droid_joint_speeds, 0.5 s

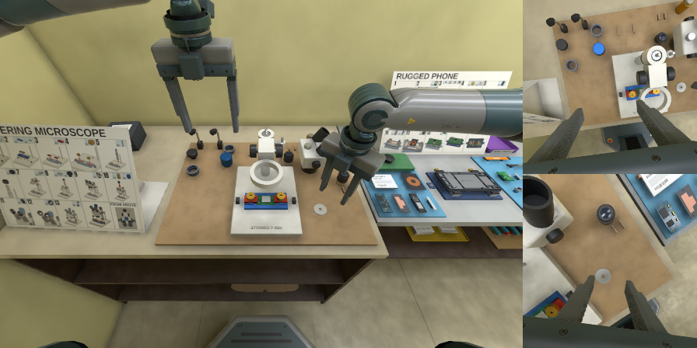R joints 95 47 -95 128 -88 87 126, 476 -202 103, -1 0 -100, -71 -71 1, 56. L joints 114 31 -89 109 112 -95 -102, 524 111 291, 2 0 -100, -1 -100 0, 97. Torso joints 618. Base. Head 0 48. Camera 135 -1 561, 67 0 -74, 0 -100 0

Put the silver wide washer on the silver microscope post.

[-0.11, -0.05, -0.07, -0.02, -0.15, -0.07, 0.04, 0.56, 0.06, 0.52, 0.03, 0.25, 0.05, -0.15, -0.23, 0.24, -0.001, 0.000, 0.000, 0.000, 0.00, 0.00]
